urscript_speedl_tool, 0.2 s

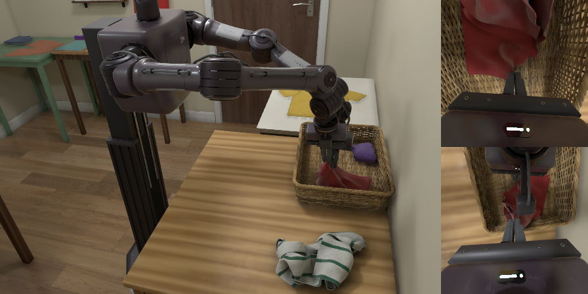R 280 652 909, 14 98 17, 95 -8 -29, 2. L 339 760 1019, 1 100 -4, -91 3 42, 2. Base. Camera 820, -4 54 84, 100 8 0

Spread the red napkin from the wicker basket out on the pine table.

speedl(in_tool([0.024, 0.010, -0.115, 0.00, 0.00, 0.00]), a=5) # right
rq_move(246) # right
speedl(in_tool([0.006, -0.002, -0.121, 0.00, 0.00, 0.00]), a=5) # left
rq_move(255) # left
set_base([0.000, 0.000, 0.00])
